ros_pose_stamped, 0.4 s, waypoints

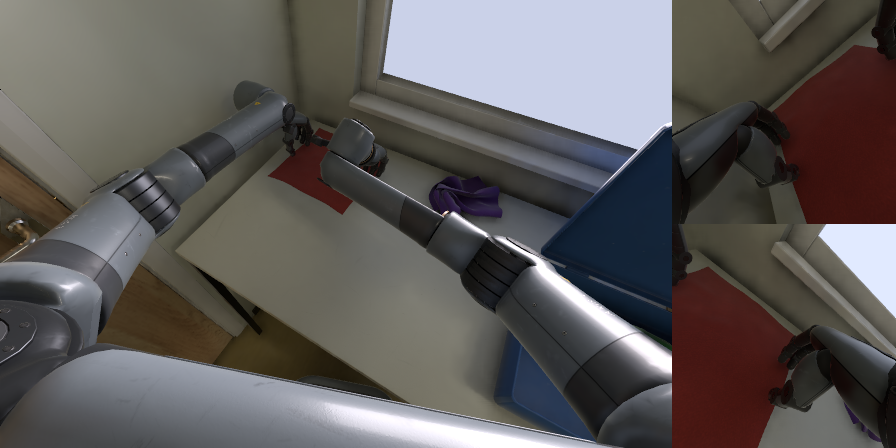R 664 33 830, -1 0 -100, 92 -40 -1, 41, tips 17 18 123, 26 75 125, 6 75 125, -15 76 121. L 749 232 828, -1 0 -100, -91 41 1, 41, tips 17 -18 123, 26 -75 125, 6 -76 125, -15 -76 121. Base. Head 10 56. Camera 120 12 1396, 55 10 -83, 17 -99 0
right_pose: {position: {x: 0.6641, y: 0.0332, z: 0.8295}, orientation: {x: -0.836, y: -0.548, z: 0.004, w: 0.004}}
right_gripper: {position: 0.0410}
right_thumb: {thumb_x: 0.0170, thumb_y: 0.0178, thumb_z: 0.1234}
right_index: {index_x: 0.0261, index_y: 0.0753, index_z: 0.1247}
right_middle: {middle_x: 0.0056, middle_y: 0.0755, middle_z: 0.1249}
right_ring: {ring_x: -0.0152, ring_y: 0.0761, ring_z: 0.1213}
left_pose: {position: {x: 0.7487, y: 0.2322, z: 0.8282}, orientation: {x: 0.544, y: -0.839, z: -0.002, w: 0.003}}
left_gripper: {position: 0.0408}
left_thumb: {thumb_x: 0.0169, thumb_y: -0.0180, thumb_z: 0.1232}
left_index: {index_x: 0.0261, index_y: -0.0751, index_z: 0.1247}
left_middle: {middle_x: 0.0056, middle_y: -0.0756, middle_z: 0.1246}
left_ring: {ring_x: -0.0152, ring_y: -0.0759, ring_z: 0.1208}
base: {forward: 0.0000, left: 0.0000, turn_left: 0.000}
head: {pan: 0.173, tilt: 0.978}

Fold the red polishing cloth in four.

right_pose: {position: {x: 0.6631, y: 0.0332, z: 0.8179}, orientation: {x: -0.836, y: -0.548, z: 0.001, w: 0.008}}
right_gripper: {position: 0.0412}
right_thumb: {thumb_x: 0.0170, thumb_y: 0.0177, thumb_z: 0.1234}
right_index: {index_x: 0.0264, index_y: 0.0753, index_z: 0.1247}
right_ring: {ring_x: -0.0154, ring_y: 0.0761, ring_z: 0.1213}
left_pose: {position: {x: 0.7492, y: 0.2326, z: 0.8176}, orientation: {x: 0.540, y: -0.841, z: -0.002, w: 0.002}}
left_gripper: {position: 0.0411}
left_thumb: {thumb_x: 0.0170, thumb_y: -0.0179, thumb_z: 0.1232}
left_index: {index_x: 0.0263, index_y: -0.0751, index_z: 0.1247}
left_middle: {middle_x: 0.0056, middle_y: -0.0760, middle_z: 0.1245}
left_ring: {ring_x: -0.0154, ring_y: -0.0759, ring_z: 0.1208}
